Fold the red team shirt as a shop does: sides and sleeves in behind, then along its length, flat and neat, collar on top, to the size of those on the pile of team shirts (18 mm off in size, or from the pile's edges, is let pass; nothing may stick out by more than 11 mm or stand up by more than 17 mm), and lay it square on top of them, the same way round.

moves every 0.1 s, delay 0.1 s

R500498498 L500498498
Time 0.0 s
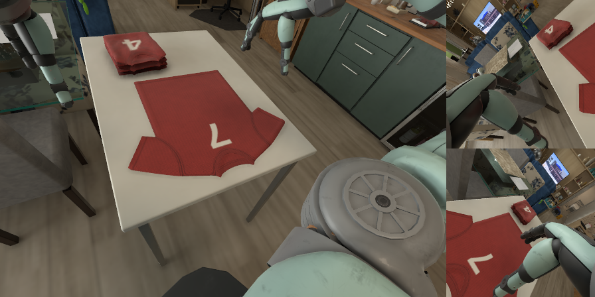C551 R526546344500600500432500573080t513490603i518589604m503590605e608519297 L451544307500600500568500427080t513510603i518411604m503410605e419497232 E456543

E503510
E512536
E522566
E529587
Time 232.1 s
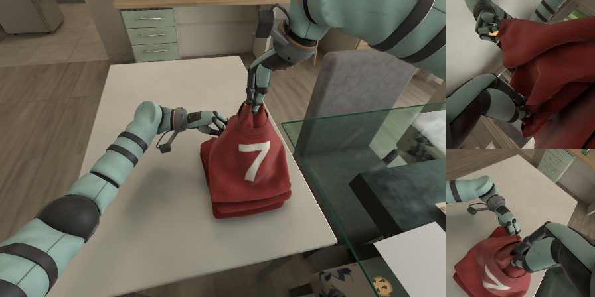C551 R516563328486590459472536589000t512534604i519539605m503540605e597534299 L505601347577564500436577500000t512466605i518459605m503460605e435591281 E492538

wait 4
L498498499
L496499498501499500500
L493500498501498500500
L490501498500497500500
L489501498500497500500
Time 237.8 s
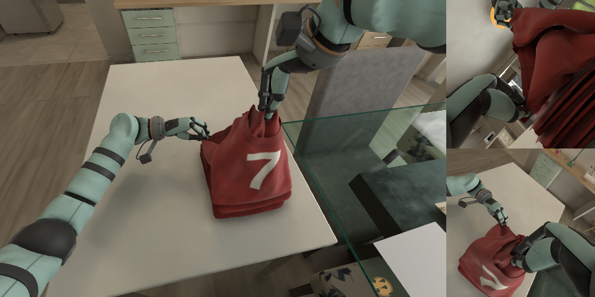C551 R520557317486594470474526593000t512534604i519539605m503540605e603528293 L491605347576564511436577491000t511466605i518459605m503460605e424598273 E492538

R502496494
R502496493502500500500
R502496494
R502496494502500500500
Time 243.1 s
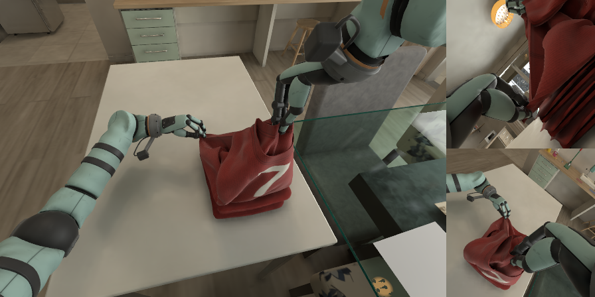C551 R524555307486595472475524594000t512534604i519540605m503540605e609525287 L488606351576564511436577491000t512468605i519458605m503459606e425596275 E492538

R502498493
R501497494499500500500
R501497494498499500500
R501498493i494473481
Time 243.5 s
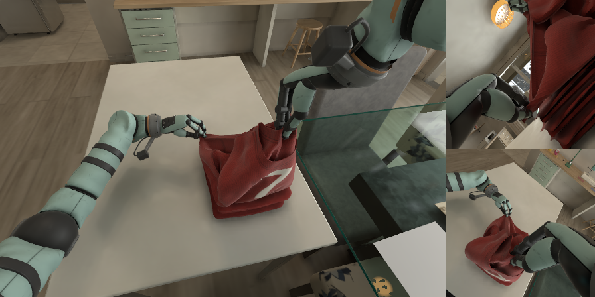C551 R525555305486595471475525593000t512534604i519540605m503540605e609524286 L488606351576564511436577491000t512468605i519458605m503459606e425596275 E492538

R502498493499500499500
R502498493499500499500
R501498494
R501498494499500500500
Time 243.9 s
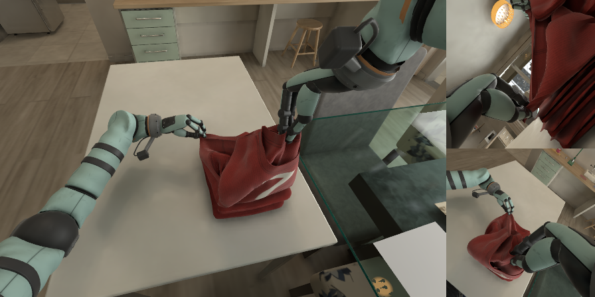C551 R526555302487594469474527593000t512534604i519540605m503540605e610524285 L488606351576564511436577491000t512468605i519458606m503459606e425596275 E492538

R501498494
R501497496499500500500 Lm500503498
R500497497
hold
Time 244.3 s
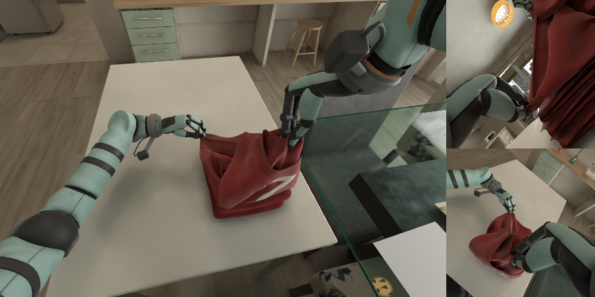C551 R526555301486594467474528592000t512534604i519540605m503540605e611523284 L488606351576564511436577491000t512468605i519457606m503459606e425596275 E492538

Lm501503499
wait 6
R500498499 L500498499t501490497i498508497m500504498
L500496498501499499500t503477490i497516493m501508495
R500498500 L501494497501499498500t505464480i495525486m501513492
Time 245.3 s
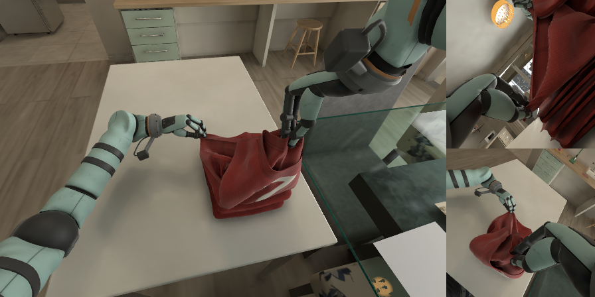C551 R526555301487594467474529592000t512534604i519540605m503540605e611523284 L488606351576564511437577491000t512467605i518457606m503459606e425596275 E492538

R499498500e499505504 L501493497500500498500t507457471i495530480m502516489
R499498501501500500500 L501492497500500497500i495529481
R499498502 L502490496501500496500
R498498502 L503488496501500496500m502515490
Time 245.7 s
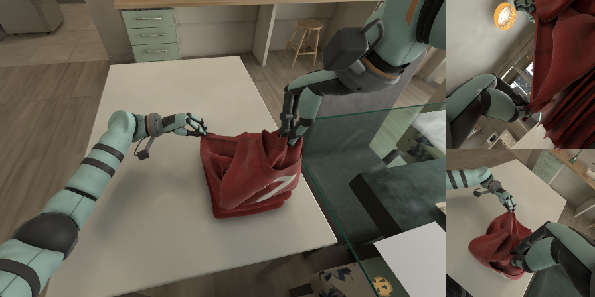C551 R526555302486594468474528592000t512534604i519540605m503540605e610524285 L489603350578561512440579491000t512466605i518459605m503460605e425597274 E492538

R498498501 L503487496501500496500
R498498502501500500500 L503487495501500496500
R498498502 L503487495500500496500
R498498502501500500500 L503488495500500495500
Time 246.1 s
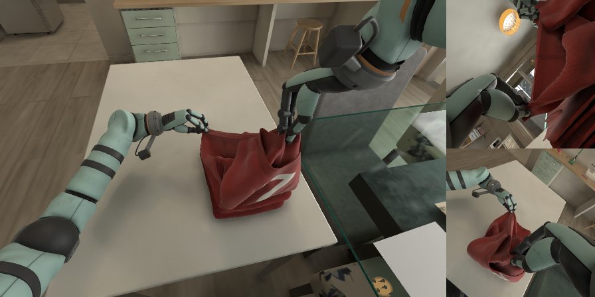C551 R525555303486594469474527593000t512534604i519540605m503540605e610525286 L490598348582556513444583492000t512466605i518459605m503460605e425598273 E492538

R498498502 L503488495501500495500
R499498502501500500500 L503488496501500496500
R499498501 L504488496501500496500
R499498501501500500500 L503489496501500497500
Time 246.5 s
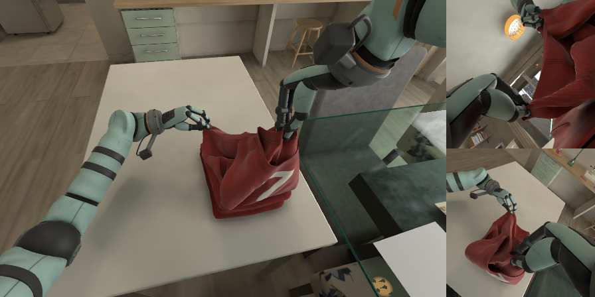C551 R525555305486594470474526593000t512534604i519539605m503540605e609525287 L492593347585551513450586493000t512466605i518460605m503460605e426600272 E492538

R498499501 L502491497500500497500
L501493497
R499498500
L500497498501500499500
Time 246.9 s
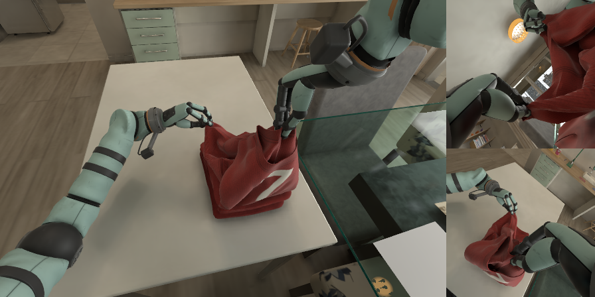C551 R524555305486594470474526593000t512534604i519539605m503540605e609525287 L493590346587548513453588493000t512466605i518460605m503460605e426600272 E492538

hold
hold
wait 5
R500498498
R500494498e500496499 L499494499e502493502
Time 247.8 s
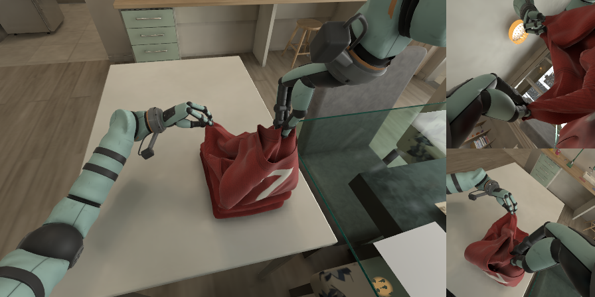C551 R524555305486594470474526593000t512534604i519539605m503540605e609525287 L493590346587547514453588493000t512466605i518460605m503460605e426600272 E492538

R499488498501500500500e500487496 L500488498e505487501
R499483497e500480493 L500482497e509480499
R500479496e500477493 L500478497e511474499
R500474497e499474493 L500474498e511470499
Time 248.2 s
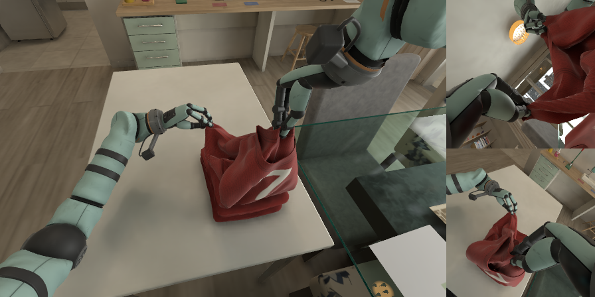C549 R524555308486595471474525593000t512534604i519539605m503540605e609525288 L493590349587547514454588494000t512466605i518460605m503460605e427602274 E492538

R500472499e498473493 L499471499e510469500
R499475500e498475494 L499475499e509470500
R499478499e499478495 L499479499e508470499
R500479499e499479495 L500479499501500500500e508470500
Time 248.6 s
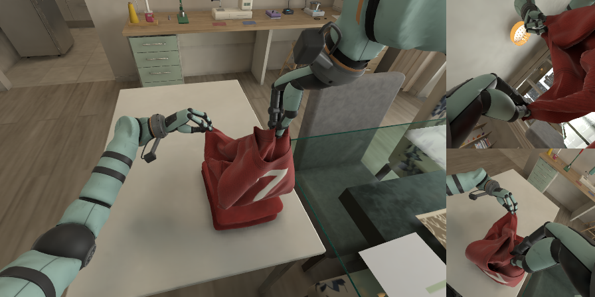C546 R523556315486595471473525593000t512534604i519539605m503540605e607524291 L491591356587547514454588493000t512466605i518460605m503460605e431599280 E492538

R500479499501500500500e499478495 L500478498e508470500
R499478499e498478496 L499478498e507470500
R499478499e498478496 L500478499e507469500
R499480499e498479496 L500480499e507470501
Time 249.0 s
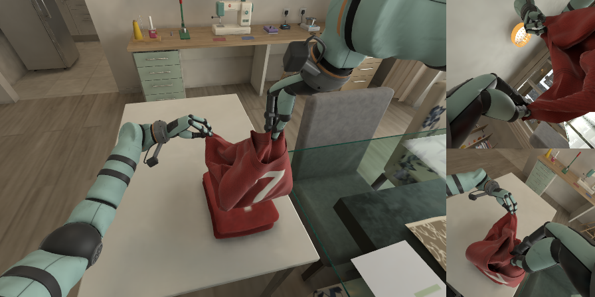C544 R522557320486595471473524593000t512534604i519539605m503540605e606524294 L491592361587547514454588494000t512466605i518460605m503460605e433597284 E492538

R499479499e498479497 L499479499e506470501
R499478499e498479497 L499479499e506470501
R500479499e498479497 L499479499e506470501
R500480499e498480497 L499480498e505471501
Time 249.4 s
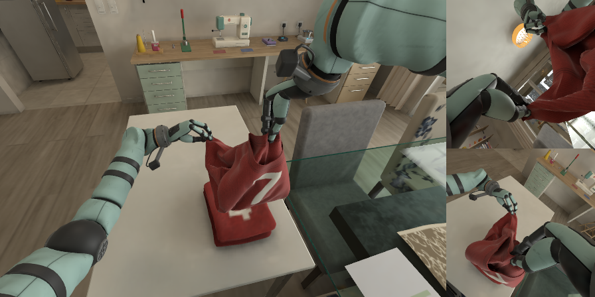C542 R521558324486595471473524593000t512534604i519539605m503540605e605525296 L490593365587547514454588494000t512466605i518460605m503460605e435596288 E492538

R499480499e498480498 L499480498e505471501
R499480499e498480498 L500481498499500500500e506470501
R499479499e498479498 L500479499e506469502
R499480499500500500500e498479498 L499480499e505469502
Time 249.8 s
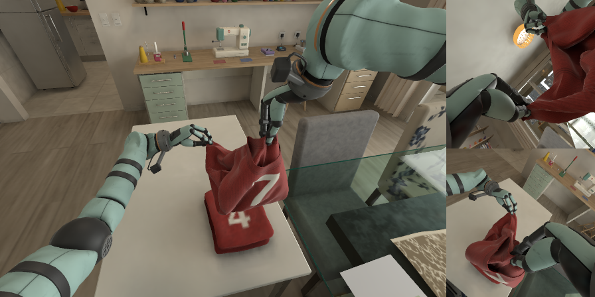C541 R521560328486595471473524593000t512534604i519539605m503540605e604525298 L490595369587547514454588493000t512465605i518460605m503460605e437592292 E492538

R499482499e498480499 L499482498e505470502
R500484499e499481499 L500484498e505468503
R500489499500500500500e499486500 L500489498e505474503
Re499494501 Le503487502
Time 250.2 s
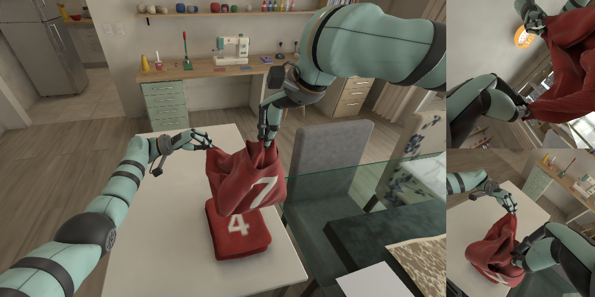C540 R521563330486595471473525593000t512534604i519539605m503540605e604526299 L489598371587547514454588493000t512465605i518460605m503460605e439589295 E492538

R499499499
hold
hold
hold
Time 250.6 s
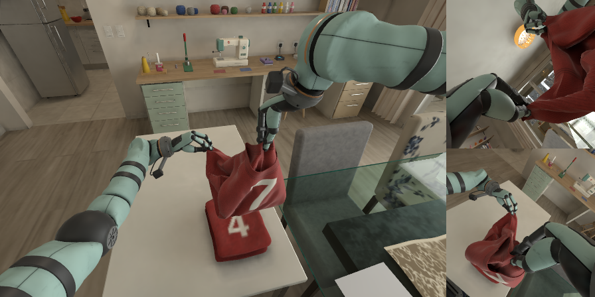C540 R520563330486595471473525593000t512534604i519539605m503540605e604526299 L489598371587547514454588493000t512465605i518460605m503460605e439588294 E492538

hold
hold
L499498498
hold
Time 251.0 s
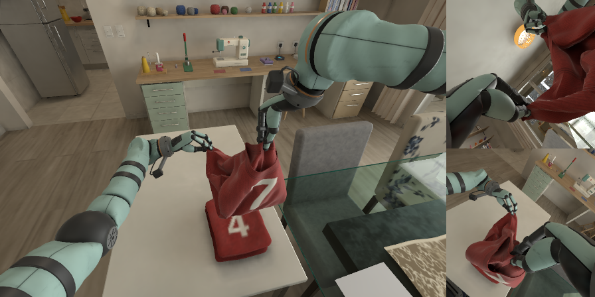C540 R521563330486595471473525593000t512534604i519539605m503540605e604526299 L489598371587547514454588493000t512465605i518460605m503460605e439588295 E492538

hold
hold
hold
B498506502
B494518506
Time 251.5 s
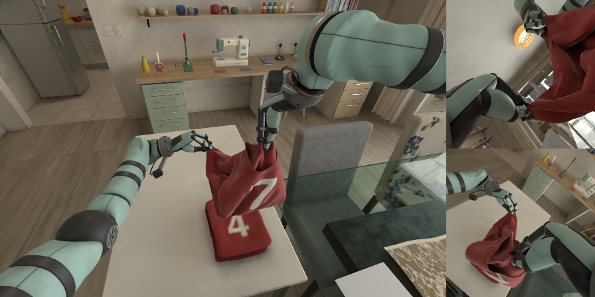C540 R520563330486595471473525593000t512534604i519539605m503540605e603525298 L489598371587547514453588493000t512465605i518460605m503460605e438588294 E492538

R495497497500500499500 L496497496500500500500 B490532510
B487543514
B484549516
B484549516
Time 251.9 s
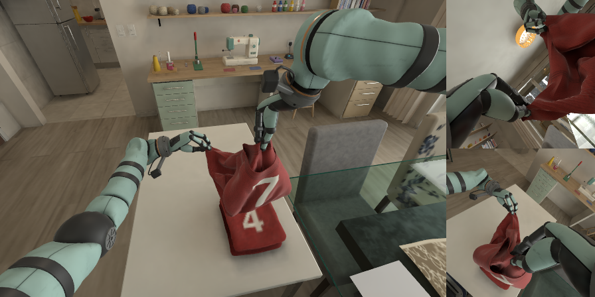C540 R519563330486595470473525593000t512534604i519539605m503540605e603525299 L487598371587548514453588493000t512465605i518460605m503460605e439589295 E492538

B487542514
B491530510
B495515505
hold
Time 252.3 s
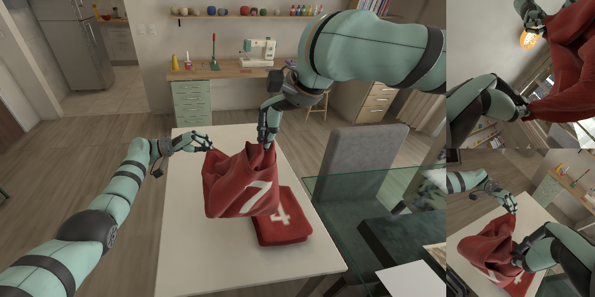C539 R522562331487595471473525593000t512534604i519539605m503540605e609526301 L491598372588546514454589493000t512465605i518460605m503460605e444588297 E492538

hold
hold
hold
hold
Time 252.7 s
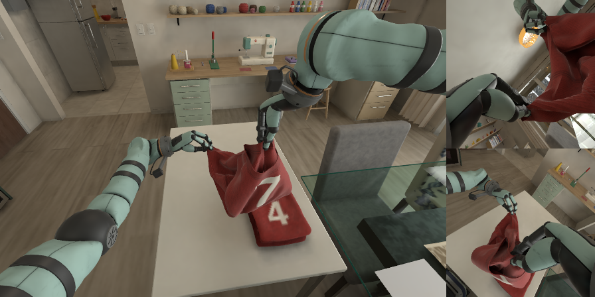C540 R520563330486594470473525593000t512534604i519539605m503540605e602525298 L489598371587548513453588493000t512465605i518460605m503460605e437588294 E492538

hold
L499497497
hold
hold
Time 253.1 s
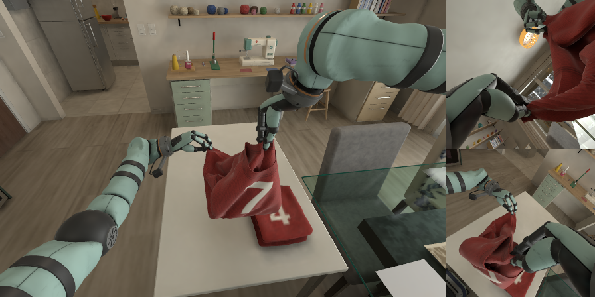C540 R521563331487595471473525593000t512534604i519539605m503540605e604525299 L489598371587547514453588493000t512465605i518460605m503460605e439588295 E492538

hold
hold
hold
hold
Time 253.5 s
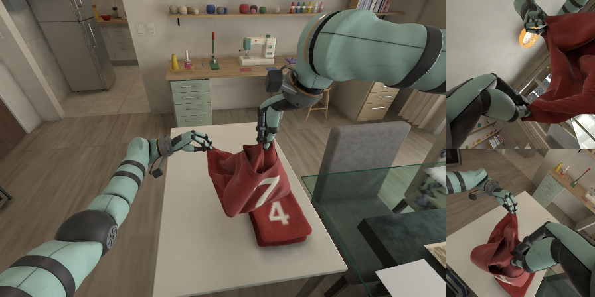C540 R520563330486595470473525593000t512534604i519539605m503540605e603525299 L489598371587547513453588493000t512465605i518460605m503460605e439588294 E492538

hold
hold
hold
R498498499 L498499497
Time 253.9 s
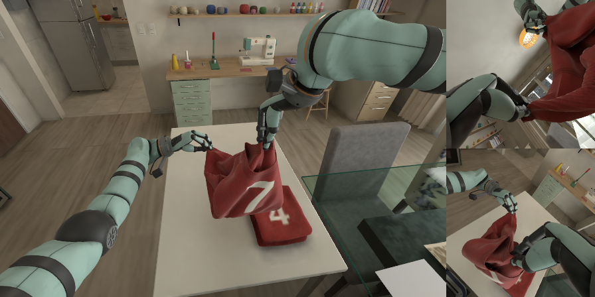C540 R520563330486595470473525593000t512534604i519539605m503540605e603525299 L489598371587547514453588493000t512465605i518460605m503460605e439588295 E492538

R495497499501500501500 L496499496
R492497500501501502500 L493499495
R489496500501502502500 L490500494500500501500
R486495501502502503500 L488501493
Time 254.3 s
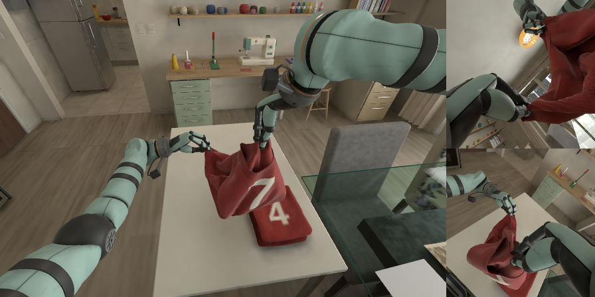C540 R518562331484595471474524593000t512534604i519539605m503540605e603525300 L487599370587548514453588493000t512465605i518460605m503460605e438590294 E492538

R484495502502502504500 L486501492500499501500
R482495502502502504500 L484501492
R481495502502502505500 L484502492499500501500
R482494502503502505500 L484502492
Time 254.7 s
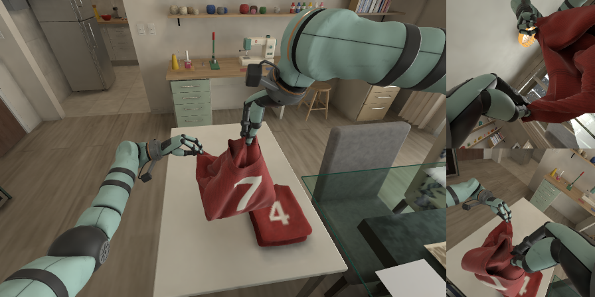C540 R511561332478594474475520595000t512534604i519539604m503540605e599525303 L481600368586549514451587492000t512465605i518459605m503460605e435595291 E492538

R482494502503503505500 L484502492500500501500
R482494502502503505500 L484502492
R482495502502502504500i494473482 L483502492500499501500
R482495502503502505500 L484502492
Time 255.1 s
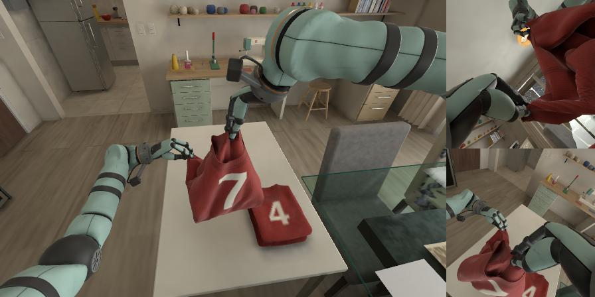C540 R503559334471593478478515596000t512534604i518539604m503540605e594525306 L474602365585551515450586492000t512465605i518459605m503460605e431598288 E492538

R481495502503503505500 L484501492500500501500
R483495502502503504500 L485501492500500501500
R484495502502502504500 L486502493500500501500
R486495501502502504500 L488501494500500501500
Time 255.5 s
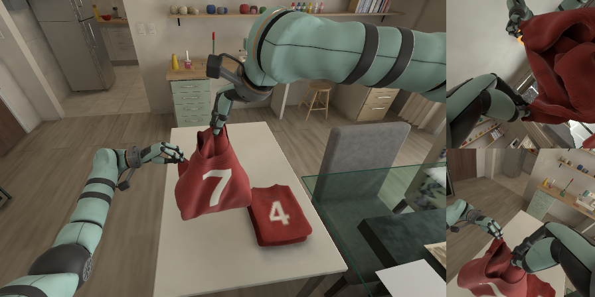C540 R495557336464592482480511597000t512534604i518538604m503540605e589525309 L467603362584552515449585491000t512465605i518459605m503460605e427601285 E492538

R489496501502501503500 L491500495
R493497500502501503500t508540473 L494500496
R496497500 L496500497
L498499497
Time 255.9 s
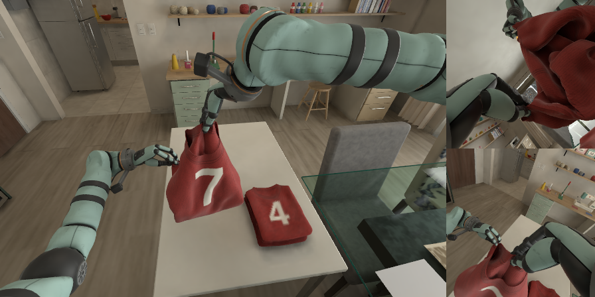C540 R490556337460590485482508598000t511534604i518538604m503540605e586525310 L463604361584553515448585491000t512465605i518459605m503460605e424602283 E492538

hold
hold
hold
hold
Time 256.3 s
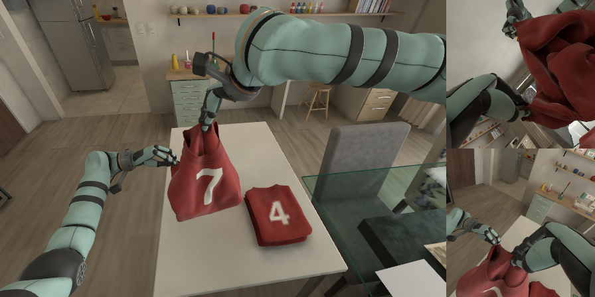C540 R490556337460590485482508598000t511534604i518538604m503540605e586525310 L463604360584553515448585491000t512465605i518459605m503460605e424602283 E492538

hold
Lt507461474i495526483m502512492
Lt504479489i498510494m501499497
Lt501508499i500486501m500484501
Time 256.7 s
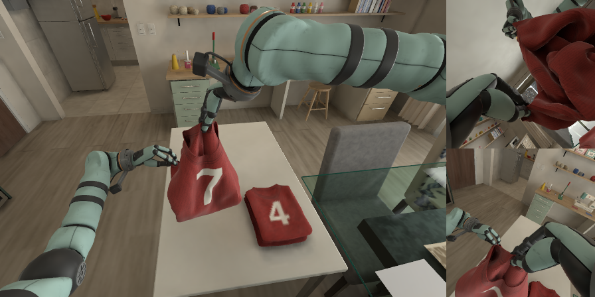C540 R490556337460590485482508598000t511534604i518538604m503540605e586525310 L463604360584553515448585491000t512465605i518459605m503460605e424602283 E492538

Lt501523500i500475501m500475501
Lt501528500i498476499m500477500
Lt501522500i498480499m500483499
Lt500509500i499492499m500493499
